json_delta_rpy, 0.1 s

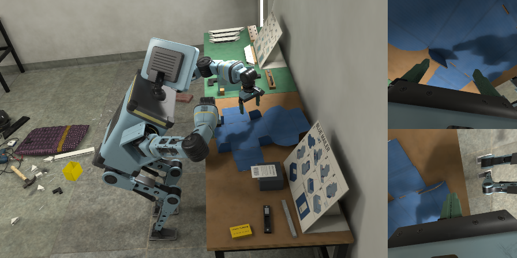R 419 -123 115, 1 1 -100, -100 2 -1, 0. L 642 85 121, 1 0 -100, -84 -55 -1, 103. Base. Camera 488 -1554 1326, -9 78 -63, 99 1 -12

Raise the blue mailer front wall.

{"right": {"position": {"x": -3.2, "y": 0.1, "z": -0.4}, "grip": 0.05}, "left": {"position": {"x": -7.7, "y": -4.2, "z": -0.3}, "rotation": {"roll": -0.1, "pitch": 0.1, "yaw": 7.3}}}
